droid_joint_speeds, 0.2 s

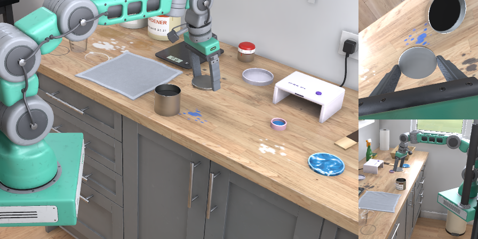R joints -35 -3 60 43 3 67 3, 533 319 1034, 19 10 -98, -48 88 0, 85. Torso joints 522. Camera 312 -1114 1775, 9 85 -52, 100 -8 4

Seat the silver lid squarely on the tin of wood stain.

[-0.43, -0.58, 0.18, 0.45, 0.22, -0.05, 0.22, 0.32, 0.000]
